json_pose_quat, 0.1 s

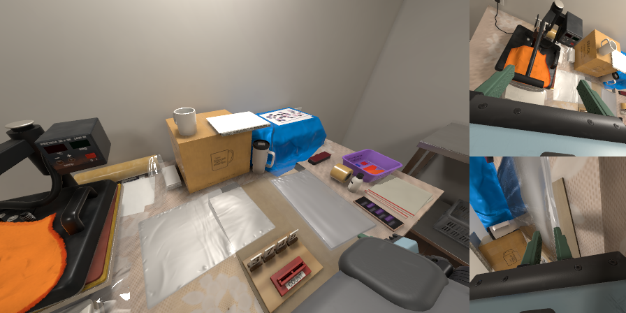R 225 -545 53, 83 -10 -55, -54 7 -84, 22. L 368 398 580, 75 -17 -64, -2 -97 24, 110. Base. Head -29 34. Camera 191 -42 573, 73 -40 -56, -48 -88 0
{"right": {"position": [0.225, -0.545, 0.053], "rotation": [0.316, -0.584, 0.658, -0.356], "gripper": 0.022}, "left": {"position": [0.368, 0.398, 0.580], "rotation": [0.113, 0.905, 0.038, 0.408], "gripper": 0.110}, "base": [0.000, 0.000, 0.000], "head": [-0.498, 0.591]}

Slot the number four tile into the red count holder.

{"right": {"position": [0.209, -0.543, 0.059], "rotation": [0.315, -0.584, 0.659, -0.354]}, "left": {"position": [0.367, 0.399, 0.580]}}
